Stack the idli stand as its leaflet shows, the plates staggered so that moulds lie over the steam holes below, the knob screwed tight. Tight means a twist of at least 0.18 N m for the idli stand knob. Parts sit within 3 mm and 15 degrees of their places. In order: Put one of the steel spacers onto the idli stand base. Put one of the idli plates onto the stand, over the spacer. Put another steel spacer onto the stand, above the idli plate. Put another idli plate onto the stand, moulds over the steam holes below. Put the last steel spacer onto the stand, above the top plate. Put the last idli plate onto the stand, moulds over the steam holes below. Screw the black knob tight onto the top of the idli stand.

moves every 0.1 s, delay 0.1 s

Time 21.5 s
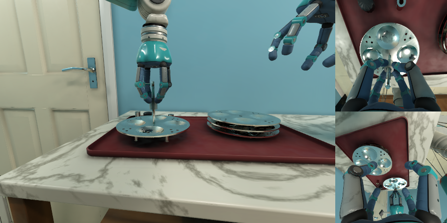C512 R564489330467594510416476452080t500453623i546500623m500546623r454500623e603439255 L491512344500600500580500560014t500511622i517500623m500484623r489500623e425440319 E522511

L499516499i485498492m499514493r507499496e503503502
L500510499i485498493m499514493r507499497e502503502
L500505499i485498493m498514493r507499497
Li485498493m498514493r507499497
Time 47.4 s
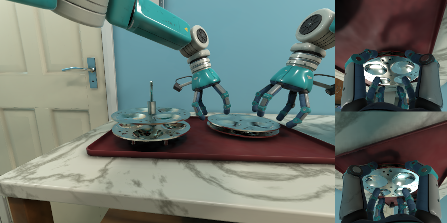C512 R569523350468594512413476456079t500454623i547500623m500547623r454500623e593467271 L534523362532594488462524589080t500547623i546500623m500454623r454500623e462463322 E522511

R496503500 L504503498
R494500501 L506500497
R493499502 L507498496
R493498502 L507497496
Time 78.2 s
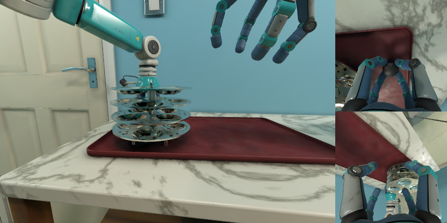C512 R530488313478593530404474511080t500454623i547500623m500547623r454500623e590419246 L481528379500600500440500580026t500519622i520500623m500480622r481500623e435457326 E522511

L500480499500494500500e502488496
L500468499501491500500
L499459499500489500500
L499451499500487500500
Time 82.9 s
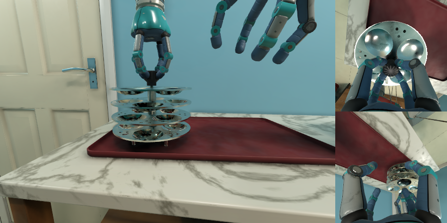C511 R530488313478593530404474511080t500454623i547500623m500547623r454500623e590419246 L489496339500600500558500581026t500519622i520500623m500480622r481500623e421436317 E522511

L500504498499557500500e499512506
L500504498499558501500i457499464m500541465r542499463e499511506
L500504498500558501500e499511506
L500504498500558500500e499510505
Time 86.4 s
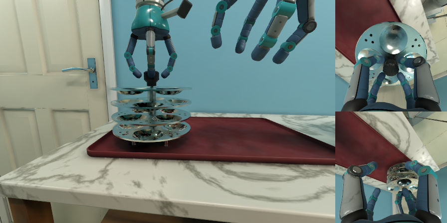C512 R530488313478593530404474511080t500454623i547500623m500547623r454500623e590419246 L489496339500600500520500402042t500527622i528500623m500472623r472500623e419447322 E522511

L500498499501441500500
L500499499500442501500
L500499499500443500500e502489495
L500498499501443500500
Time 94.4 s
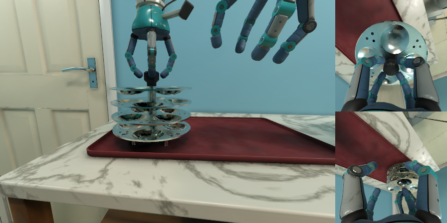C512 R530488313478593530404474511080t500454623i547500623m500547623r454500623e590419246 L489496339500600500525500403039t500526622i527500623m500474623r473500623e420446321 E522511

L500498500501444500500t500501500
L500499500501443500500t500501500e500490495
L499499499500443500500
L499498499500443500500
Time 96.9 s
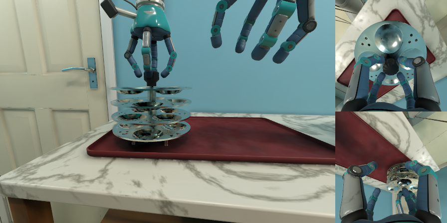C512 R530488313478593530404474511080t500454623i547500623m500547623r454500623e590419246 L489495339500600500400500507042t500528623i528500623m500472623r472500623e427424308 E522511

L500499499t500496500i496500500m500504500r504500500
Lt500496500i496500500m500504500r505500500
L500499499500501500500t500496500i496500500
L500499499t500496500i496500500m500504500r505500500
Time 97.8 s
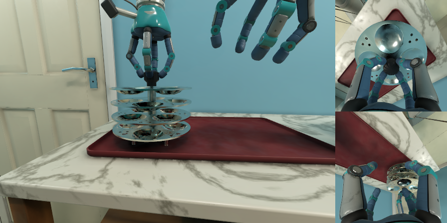C512 R530488313478593530404474511080t500454623i547500623m500547623r454500623e590419246 L489496339500600500400500508029t500522623i522500623m500479623r479500623e427424309 E522511

Lt500468477m500540465r542500464
L500499499500508500500i459500466
L500500499500521500500m500539466r541500465
L500501499500535499500
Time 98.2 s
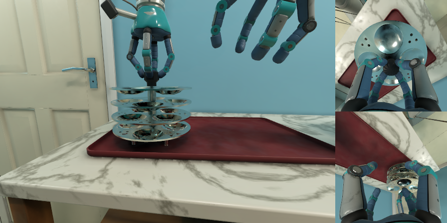C512 R530488313478593530404474511080t500454623i547500623m500547623r454500623e590419246 L489496339500600500401500512026t500520622i520500622m500481622r480500622e427424309 E522511

L500502498500548499500
L500503498500555500500
L500503498500558501500
L500502498499558500500e497510507
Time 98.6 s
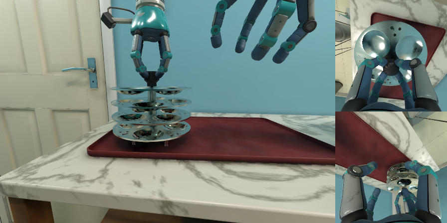C511 R530488313478593530404474511080t500454623i547500623m500547623r454500623e590419246 L489496339500600500427500569026t500520622i520500622m500481622r480500622e424428312 E522511

L500503498499557500500
L500503498500557500500
L500503498499558500500
L500503498499558500500
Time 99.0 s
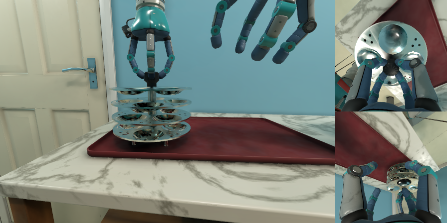C511 R530488313478593530404474511080t500454623i547500623m500547623r454500623e590419246 L489496339500600501513499599026t500520622i520500622m500481622r481500622e422434316 E522511

L500503498499558500500e498510506
L500503498500558500500
L500503498500557501500
L499503498499558501500
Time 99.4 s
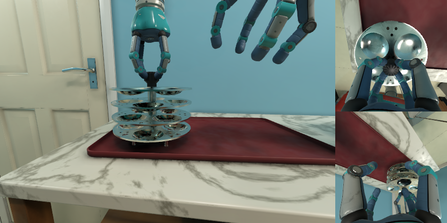C511 R530488313478593530404474511080t500454623i547500623m500547623r454500623e590419246 L489496339501600501576499565026t500520622i520500622m500481622r481500622e421437317 E522511

L500503498499558501500
L499503498499558500500e499509504
L499503498499558500500
L500503498500557501500
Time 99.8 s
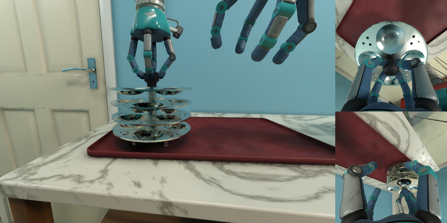C512 R530488313478593530404474511080t500454623i547500623m500547623r454500623e590419246 L489496339500600501599500487026t500520622i520500622m500481622r481500622e420441319 E522511

L500503499500558501500
L500503499499558501500e500509504
L500503499499558500500
L500503499499557500500
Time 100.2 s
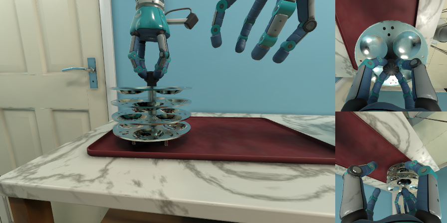C511 R530487313478593530404474511080t500454623i547500623m500547623r454500623e590419246 L489496339500600500556500417026t500520622i520500622m500480622r481500622e420445321 E522511

L500503499500558500500
L500503499500558501500e501507503
L500503498500558501500
L501503498500558500500
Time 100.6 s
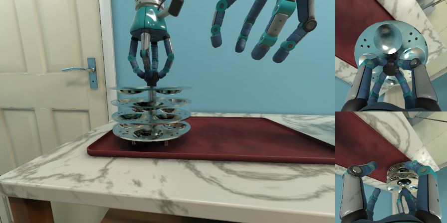C511 R530487313478593530404474511080t500454623i547500623m500547623r454500623e590419246 L489496339500600500476500403026t500520622i520500622m500480622r481500622e419448322 E522511

L501503498500557500500
L501503498500545500500
L501503498500523500500
Le501499500
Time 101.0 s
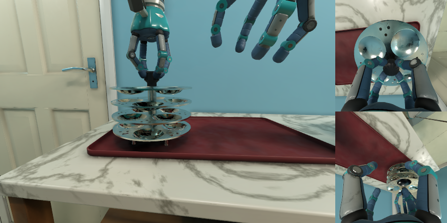C512 R530487313478593530404474511080t500454623i547500623m500547623r454500623e590419246 L489496339500600500415500447026t500520622i520500622m500481622r480500622e419452324 E522511

hold
hold
hold
L500501498t500483491i476501486m500524486r525501486
L500500498t500501500i499500500m500501500r501500500
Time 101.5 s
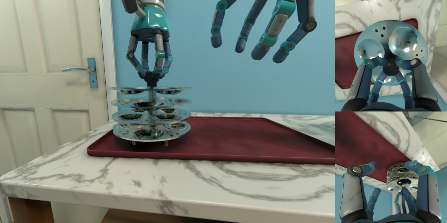C512 R530487313478593530404474511080t500454623i547500623m500547623r454500623e590419246 L489496339500600500412501452026t500520622i520500622m500480622r480500622e419451323 E522511

L500499498t500501500i501500500m500499500r499500500
L500498498500498500500t500502500i502500500m500498500r498500500
L500499498500486500500t500503500i503500500m500497500r498500500
L500499499500472500500t500504500i505500500m500495500r495500500
L499498499500458500500t500504500m500495500r494500500
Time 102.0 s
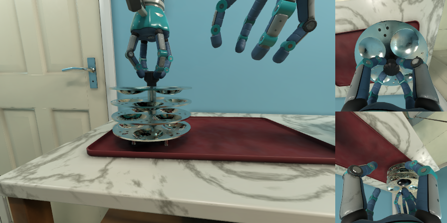C512 R530487313478593530404474511080t500454623i547500623m500547623r454500623e590419246 L489496339500600500420500440034t500524622i524500622m500477623r476500623e419451323 E522511

L499498499500448500500r496500500
L500499499500444500500e500490496
L500499499500443500500
L500498499500443500500i501500500
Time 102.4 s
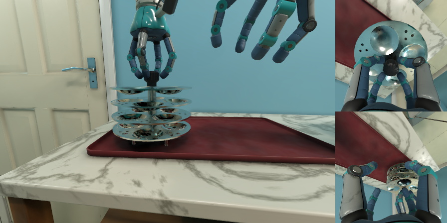C512 R530487313478593530404474511080t500454623i547500623m500547623r454500623e590419246 L489496339500600500482500402042t500527622i527500623m500472623r472500623e419448322 E522511

L499498499500443500500t500501501i501500501
L499499500500443500500e500491496
L499499499500442500500
L500498499500443500500
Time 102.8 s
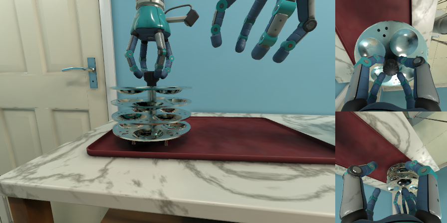C512 R530487313478593530404474511080t500454623i547500623m500547623r454500623e590419246 L489496339500600500562500421043t500528623i528500623m500472623r472500623e420444321 E522511

L500498499501443500500
L499499499500442500500e502490496
L499499499500442500500
L500498500500443500500
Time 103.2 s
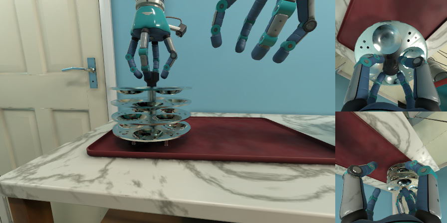C512 R530488313478593530404474511080t500454623i547500623m500547623r454500623e590419246 L489496339500600500600500494043t500528623i528500623m500472623r472500623e420441319 E522511

L500499499500444500500
L500499499501443500500e503489494
L499498499501442501500
L500498499500443500500
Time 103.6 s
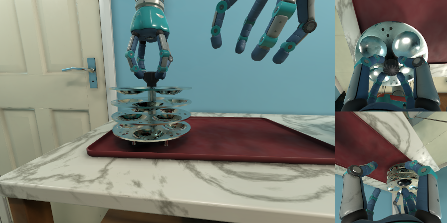C512 R530488313478593530404474511080t500454623i547500623m500547623r454500623e590419246 L489496339500600500571500570043t500528623i528500623m500472623r472500623e421437317 E522511

L500499499500443500500
L499499499500442500500e504488493
L500498499501443500500
L500498499501443500500
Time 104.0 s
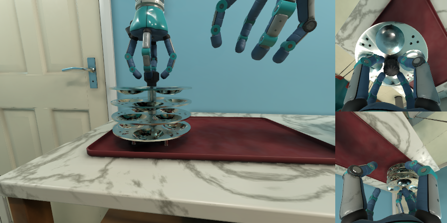C512 R530487313478593530404474511080t500454623i547500623m500547623r454500623e590419246 L489496339500600500495500600043t500528623i528500623m500472623r472500623e422433315 E522511

L500499499500443500500
L499499500500443500500
L500498500500443500500e506488492
L500498499500442500500
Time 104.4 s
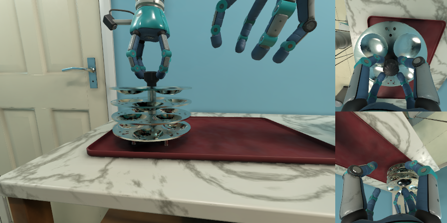C512 R530487313478593530404474511080t500454623i547500623m500547623r454500623e590419246 L489496339500600500423500563043t500528623i528500624m500472623r472500623e424428312 E522511

L500498499501447500500
L499499499500466500500
L499499499500488500500
L499499499500498500500
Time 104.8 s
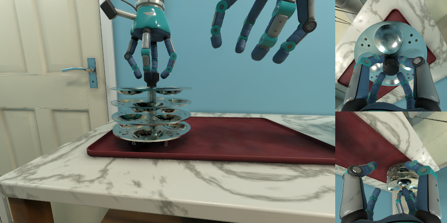C512 R530488313478593530404474511080t500454623i547500623m500547623r454500623e590419246 L489496339500600500400500507043t500528623i528500623m500472623r472500623e426424309 E522511

hold
L500498499t500495500i495500500m500503501r504500500
Lt500494500i494500500m500504501r505500500
L501498499t500494499i494500499m500504500
Lt500494500i494500500m500506500r505500500
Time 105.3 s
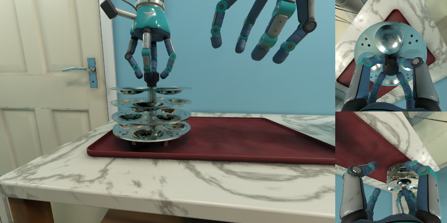C512 R530488313478593530404474511080t500454623i547500623m500547623r454500623e590419246 L489496339500600500400500506036t500524623i524500624m500475623r475500623e426424309 E522511

Lt500495500i494500500m500506500r505500500
Lt500501500i499500500m500505500r505500500
L500499499500501500500t500492496i490500495m500510495r510500496
Lt500479489i472500483m500527484r527500484
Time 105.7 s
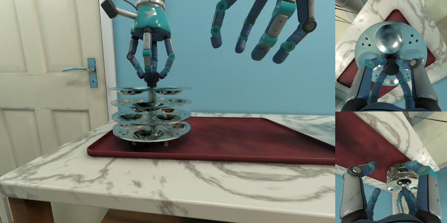C512 R530488313478593530404474511080t500454623i547500623m500547623r454500623e590419246 L489496339500600500400500507031t500522624i522500624m500478624r478500624e427424309 E522511

Lt500473484i465500476m500534477r534500477
Lt500475485m500533478
Lm500532478
L500498499500502500500i467500478
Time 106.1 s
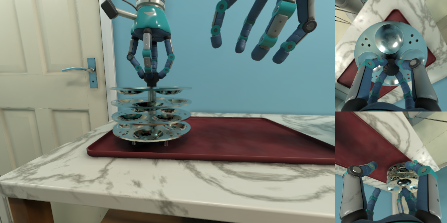C512 R530488313478593530404474511080t500454623i547500623m500547623r454500623e590419246 L489496339500600500400500507027t500520623i520500623m500480623r479500623e427424309 E522511

L500499499500514500500
L500501499500528499500
L500502499500542499500
L500503499500552500500t500473483i464500473m500535474r535500474e496510507
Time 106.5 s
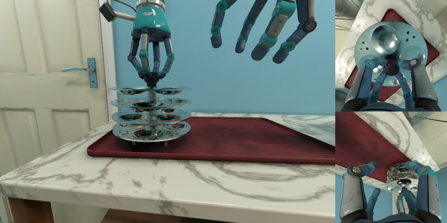C512 R530488313478593530404474511080t500454623i547500623m500547623r454500623e590419246 L489496339500600500404500527027t500520623i520500623m500480622r480500622e426426310 E522511

L500503499500556501500t500470480i461500469m500538470r538500470
L500503499500558500500t500468477i458500464m500541465r541500465
L500502499499558500500
L500502499499557500500
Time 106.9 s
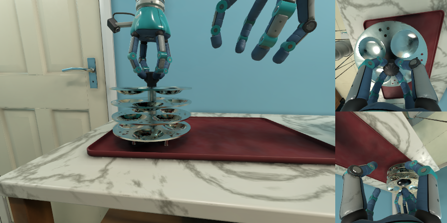C511 R530488313478593530404474511080t500454623i547500623m500547623r454500623e590419246 L489496339500600501452500588026t500520622i520500622m500480622r480500622e423430313 E522511

L500502498500557500500e497510506
L500503498500558500500
L500503498499557500500
L500502498499558500500
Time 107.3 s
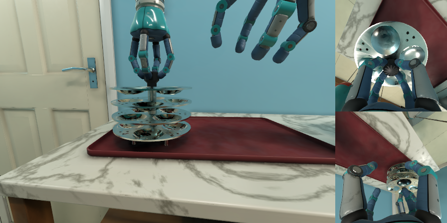C512 R530487313478593530404474511080t500454623i547500623m500547623r454500623e590419246 L489496339500600501533499595026t500520622i520500622m500480622r480500622e422434316 E522511

L500503498500558500500e499510506
L500503498500558500500
L500502498499557501500
L500503498499558501500
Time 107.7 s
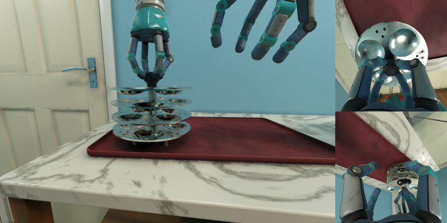C511 R530487313478593530404474511080t500454623i547500623m500547623r454500623e590419246 L489496339501600501592499539026t500520622i520500622m500480622r480500622e420439318 E522511

L500503498499558500500e500508504
L500503498500558500500
L500503498500557501500
L500503498499558501500
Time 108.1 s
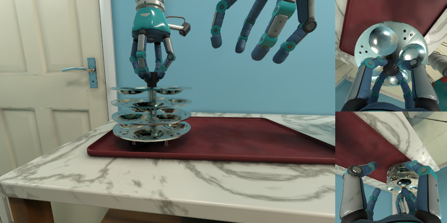C511 R530488313478593530404474511080t500454623i547500623m500547623r454500623e590419246 L489496339501600501591500458026t500519622i520500622m500480622r480500622e420442320 E522511

L500503498499558501500
L500503498500558500500e500509504
L500503498500558500500
L500503498499558500500
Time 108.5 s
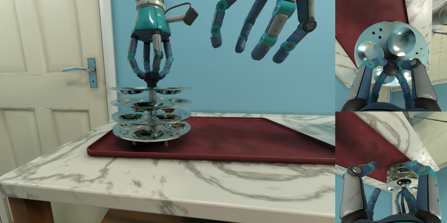C512 R530487313478593530404474511080t500454623i547500623m500547623r454500623e590419246 L489496339500600501529500404026t500519622i519500622m500480622r480500622e419446321 E522511

L500503498499557501500e501507503
L500503498500557501500
L500503498500558500500
L500503498500555500500
